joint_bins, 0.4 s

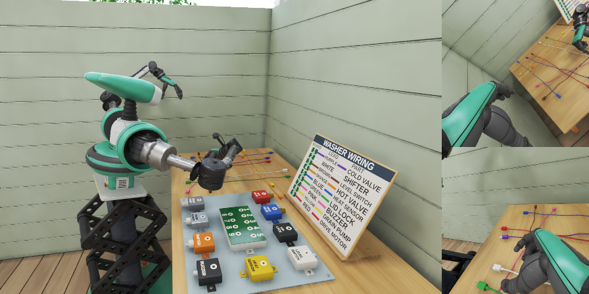R joints 77 56 -73 104 129 -70 -15, 390 -77 83, -64 28 -71, 39 92 0, 40, tips 15 6 125, 15 78 126, 7 44 74, -10 40 66, -21 39 60. L joints 18 108 29 93 125 -88 -14, 414 388 380, 0 0 -100, -85 52 0, 96, tips 15 12 123, 21 -106 124, 4 -106 125, -13 -107 122, -28 -104 102. Torso joints 209. Base. Camera -182 -1181 594, 50 81 -32, 85 -53 0

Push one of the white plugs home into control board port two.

123 129 118 130 125 139 119 59 128 137 128 128 123 128 128 128 128 128 128 128 128 128 128 128 128 128 128 128 128 128 255 128 128 128 128 128 128 128 128 128 128 128 128 128 128 128 128 128 128 128
